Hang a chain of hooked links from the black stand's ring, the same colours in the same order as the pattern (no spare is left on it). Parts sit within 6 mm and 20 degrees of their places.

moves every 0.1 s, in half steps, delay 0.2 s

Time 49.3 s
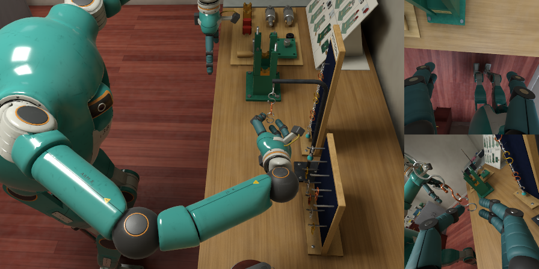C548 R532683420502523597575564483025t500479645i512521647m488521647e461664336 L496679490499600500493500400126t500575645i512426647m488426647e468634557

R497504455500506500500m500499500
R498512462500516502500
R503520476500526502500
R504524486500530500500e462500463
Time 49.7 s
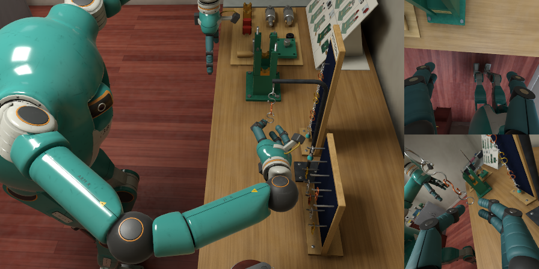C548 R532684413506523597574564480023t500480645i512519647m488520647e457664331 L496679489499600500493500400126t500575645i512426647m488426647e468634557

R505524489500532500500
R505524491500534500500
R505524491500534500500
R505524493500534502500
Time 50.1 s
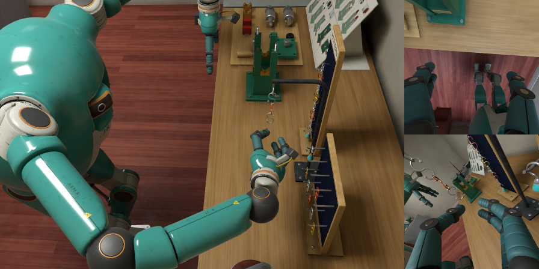C548 R533689410528523593567564464022t500480645i512519647m488519647e449665324 L496679490499600500493500400126t500575645i512426647m488426647e469634557

R507524495500536502500
R507524495498536500500
R507524495498536500500
R507522495500536500500
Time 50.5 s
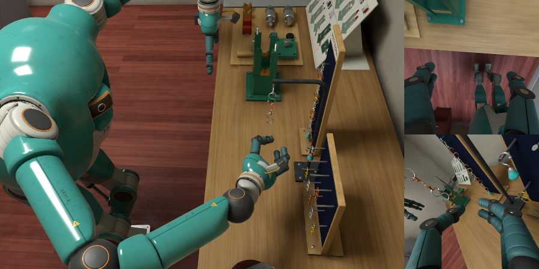C548 R535694408551524583555565447022t500480645i512519647m488519647e443664320 L496679489499600500493500400126t500575645i512426647m488426647e468634557

R507524495500536500500
R507524495500536500500
R509522495500538502500
R509524495500538502500
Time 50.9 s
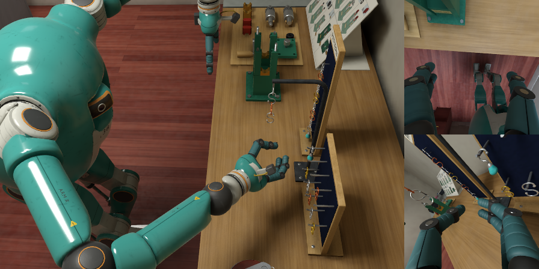C548 R536699407571525566539564434022t500480645i512519647m488519647e443662319 L496679489499600500493500400126t500575645i512426647m488426647e469634557

R509524495500536500500e518518518
R508526497500536500500e520530522
R508526497498538502500e523534527
R509528495498538502500e527536531
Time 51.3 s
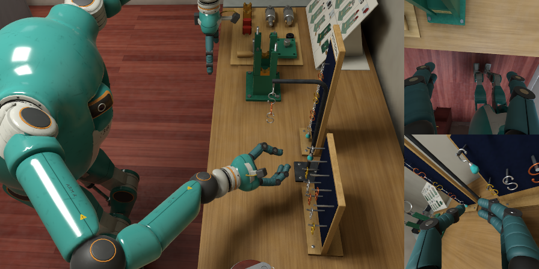C548 R539704405586525544519565426022t500480645i512519647m488519647e447665323 L496679489499600500493500400126t500575645i512426647m488426647e468634557

R511524495500538500500
R513524495500536500500
R515524496500534502500
R519522496500528500500
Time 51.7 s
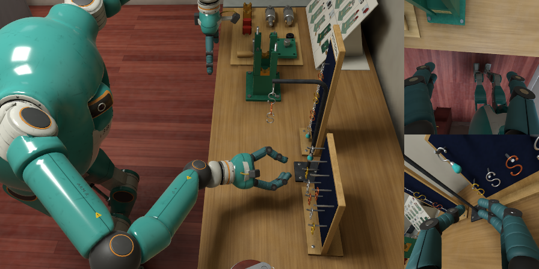C548 R541710404595527519497564424022t500480645i512519647m488519647e453673331 L496679489499600500493500400126t500575645i512426647m488426647e468634557

R521516496500522500500
R521508496
R518502498
R512500497
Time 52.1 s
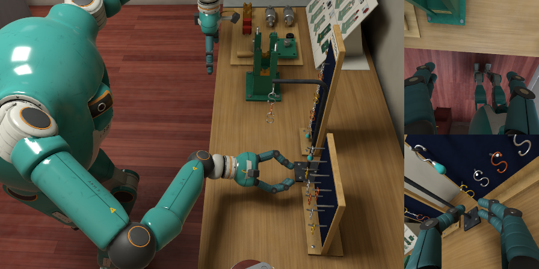C548 R545714403596527501482564425022t500480645i512519647m488519647e457678338 L496679490499600500493500400126t500575645i512426647m488426647e468634557

hold
R500498500
hold
hold
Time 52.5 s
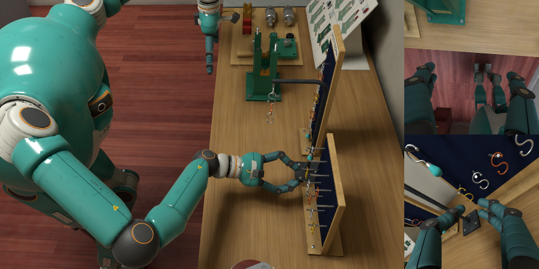C548 R547714402596527501482564425022t500480645i512519647m488519647e458678338 L496679489499600500493500400126t500575645i512426647m488426647e468634557

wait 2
R504500500
R508500501500502500500
R516498500
R522498499
R522498499
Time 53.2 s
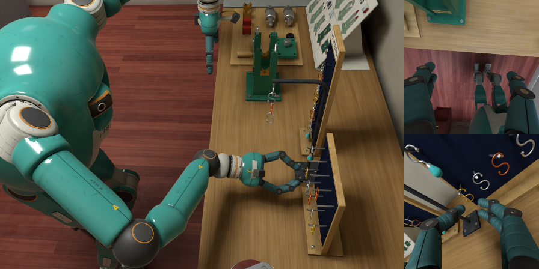C548 R548714402596527500482564426022t500480645i512519647m488519647e458678339 L496679489499600500493500400126t500575645i512426647m488426647e468634557

R518500498502500500500
R514500500
R510500499
hold
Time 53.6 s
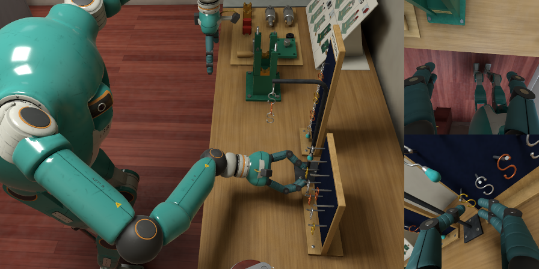C548 R553714402596527500482565426022t500480645i512519647m488519647e460678340 L496679489499600500493500400126t500575645i512426647m488426647e468634557

hold
Rt500504500i500495500m500496500
Rt500505500i500494500m500495500
Rt500505500i500494500m500495500
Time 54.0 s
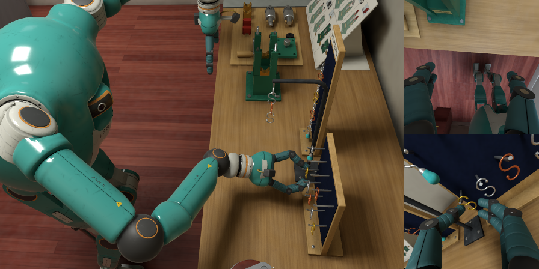C548 R554714402596527500482565426021t500480645i512519647m488519647e460678340 L496679489499600500493500400126t500575645i512426647m488426647e468634557

Rt500502500i500499499m500498500
Ri500498499
hold
hold
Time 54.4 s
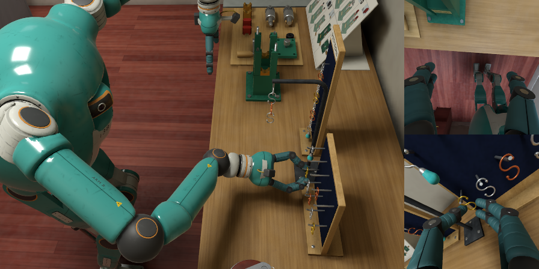C548 R554714402596527500482565426014t500484646i512515647m488515647e460678340 L496679489499600500493500400126t500575645i512426647m488426647e468634557

R500496500
R498490500i500499500
R486490500
R473492503
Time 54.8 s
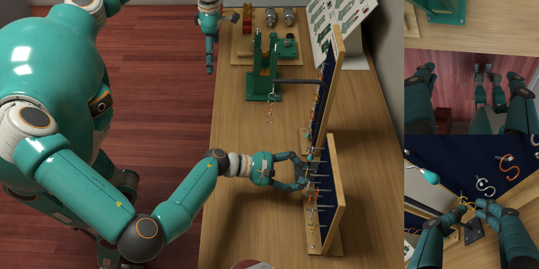C548 R553713402596527500482565426014t500484646i512515647m488515647e460677340 L496679489499600500493500400126t500575645i512426647m488426647e468634557

R463488504498500500500
R455478505i500497499
R443464506496500500500
R432450510494500499500t500501499
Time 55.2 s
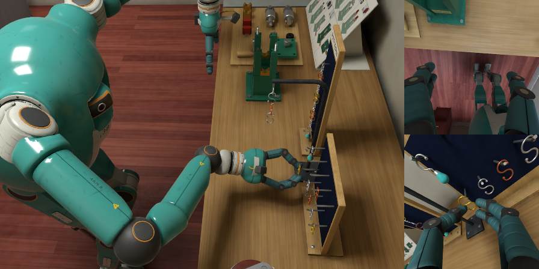C548 R546710402596527500482564426014t500484646i512515647m488515647e458676337 L496679489499600500493500400126t500575645i512426647m488426647e468634557

R427440520494500499500m500499500
R426438534i500498500
R434442549498500500500
R447452562
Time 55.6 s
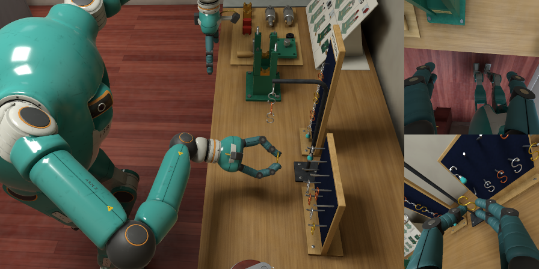C548 R528696408596527499482561423013t500484645i512515647m488514647e457672335 L496679489499600500493500400126t500575645i512426647m488426647e468634557

R468466565
R489478561
R499488544
R499494528
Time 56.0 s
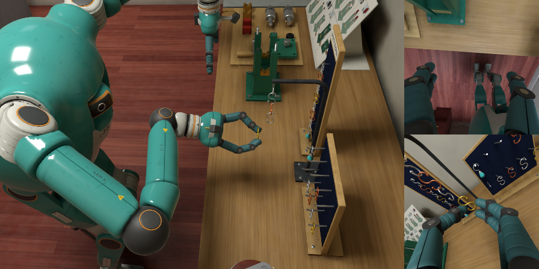C548 R522690420596527499483561423013t500484645i512515647m488514647e465674345 L496679490499600500493500400126t500575645i512426647m488426647e468634557

hold
R502500502
R502502500
hold
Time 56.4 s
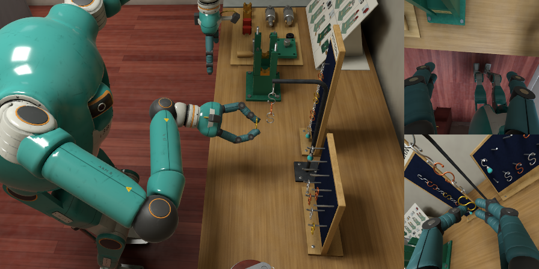C548 R522689423596527499482561423013t500484645i512515647m488514647e467674349 L496679489499600500493500400126t500575645i512426647m488426647e468634557

hold
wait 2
R506498503500504498500
R513498508502508498500
R520498516502506498500
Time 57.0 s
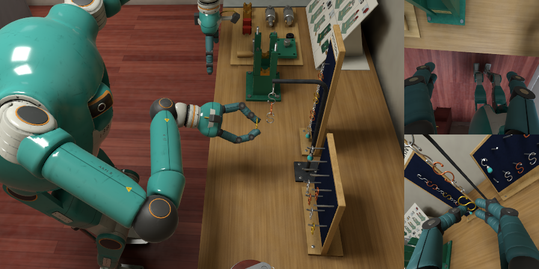C548 R523689424597526497481561423013t500484645i512515647m488514647e467674350 L496679489499600500493500400126t500575645i512426647m488426647e468634557

R524498517
R527498513
R526498505
R518498498
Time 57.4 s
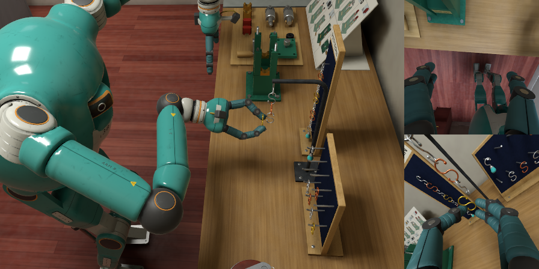C548 R528688427597525496480562424013t500484645i512515647m488514647e469675354 L496679490499600500493500400126t500575645i512426647m488426647e468634557

R511498493
R505500491
R501500488
R499502488
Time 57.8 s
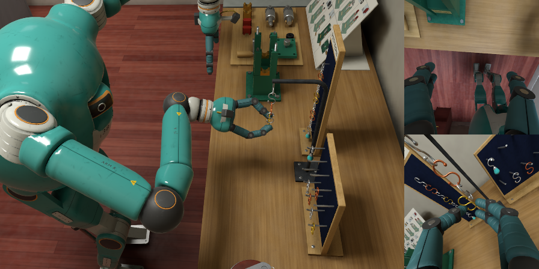C548 R531688426597525496480562424013t500484645i512515647m488514647e469674353 L496679489499600500493500400126t500575645i512426647m488426647e468634557

R499504490
R499506492
R499508492
R499510494
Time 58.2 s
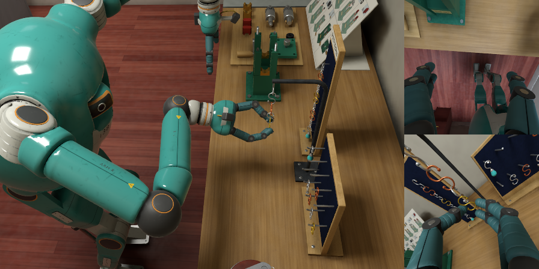C548 R531689423597525496480562424013t500484645i512515647m488514647e468674351 L496679489499600500493500400126t500575645i512426647m488426647e468634557

R500510498
R500508500
R500506500
hold
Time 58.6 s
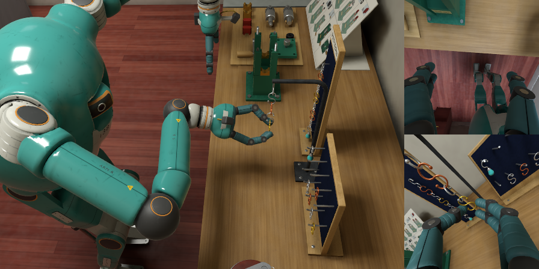C548 R531691423597525496480562424013t500484645i512515647m488514647e468675351 L496679489499600500493500400126t500575645i512426647m488426647e468634557

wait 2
Ri500499499
Rt500499500i500499500
Rt500498500i500502500m500502500
Rt500497500i500503500m500503500
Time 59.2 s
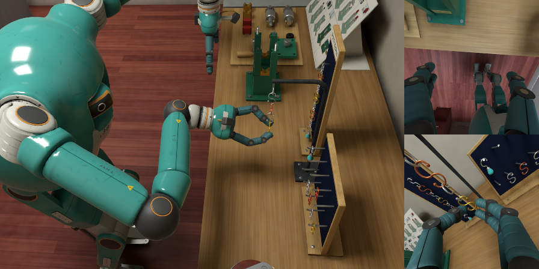C548 R531691423597525496480562424013t500484645i512515647m488514647e467675350 L496679489499600500493500400126t500575645i512426647m488426647e468634557

Rt500496500i500505500m500505500
Ri500506500m500506500
Ri500504500
hold
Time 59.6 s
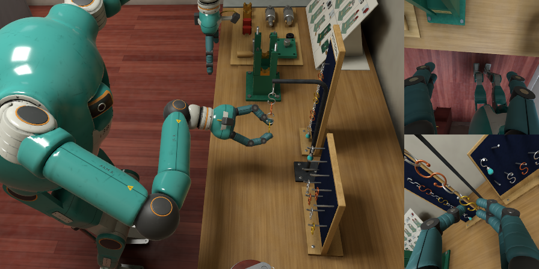C548 R531691423597525496480562424020t500480645i512518647m488517647e467675350 L496679489499600500493500400126t500575645i512426647m488426647e468634557

hold
Ri500500499
hold
hold
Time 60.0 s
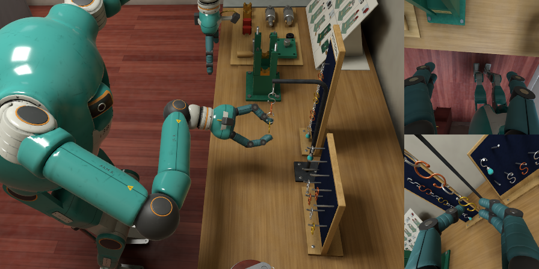C548 R531691423597525496480562424025t500479645i512521647m488521647e467675350 L496679489499600500493500400126t500575645i512426647m488426647e468634557

R492500501i500499500m500499500
R484502500
R470504495t500501500
R462506483
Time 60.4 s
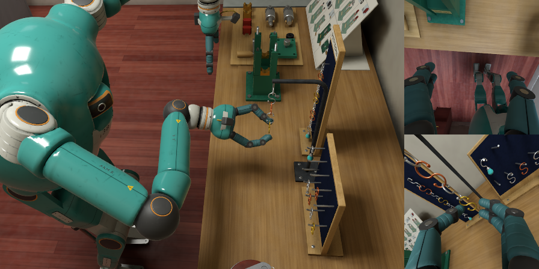C548 R529691423597525496480562424025t500479645i512521646m488521647e467675350 L496679489499600500493500400126t500575645i512426647m488426647e468634557

R468514460m500499500
R487526436i500499500
R512538427500498500500
R537544428502496500500
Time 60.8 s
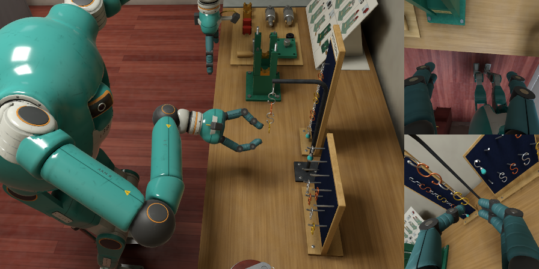C548 R523694416597525496480562424023t500479645i512520646m488520647e462676342 L496679490499600500493500400126t500575645i512426647m488426647e468634557

R550548433504496502500
R555552440504496502500
R556556448502496502500
R551554456
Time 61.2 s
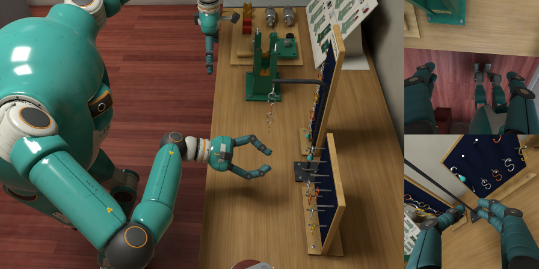C548 R531704401596526498481563425022t500480645i512519646m488519647e454674331 L496679489499600500493500400126t500575645i512426647m488426647e468634557

R546540467
R543524479
R531510490
R520502498
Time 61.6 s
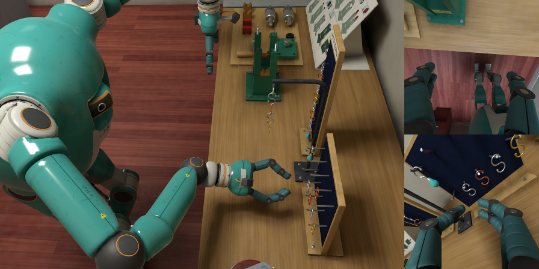C548 R542714393596527500482564425022t500480645i512519646m488519647e452675331 L496679489499600500493500400126t500575645i512426647m488426647e468634557

R510498499
hold
hold
hold
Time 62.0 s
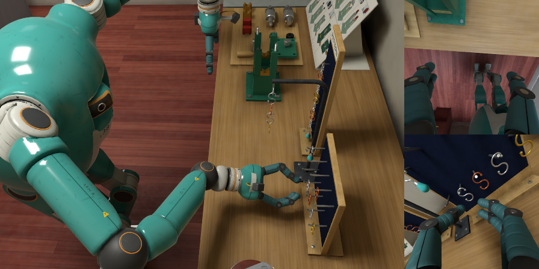C548 R546714392596527500482564425022t500480645i512519646m488519647e453675331 L496679489499600500493500400126t500575645i512426647m488426647e468634557

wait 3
R504500500
R508500501502500500500
R516500500
R520498498504500498500
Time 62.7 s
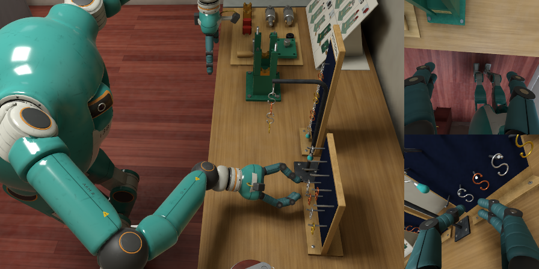C548 R547714392596527500482564425022t500480645i512519646m488519647e453675332 L496679489499600500493500400126t500575645i512426647m488426647e468634557

R522498499
R520500500
R514500500
R508500499
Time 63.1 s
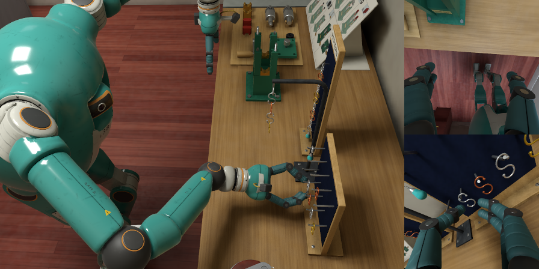C548 R552714392596526501482565426022t500480645i512519646m488519647e455675333 L496679489499600500493500400126t500575645i512426647m488426647e468634557

R504500500
R502500500
hold
Rt500503500i500496500m500496500
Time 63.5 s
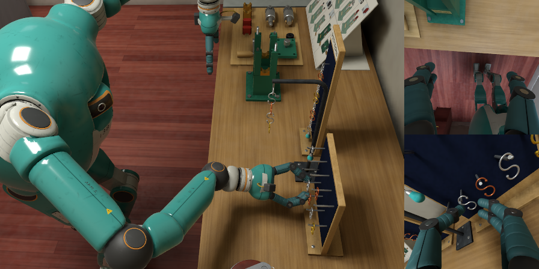C548 R553714392596527501483565426022t500480645i512519646m488519647e455675334 L496679489499600500493500400126t500575645i512426647m488426647e468634557

Rt500504500i500495500m500495500
Rt500504500m500495500
Rt500504500i500496500m500495500
Rt500501500i500499500m500499500
hold
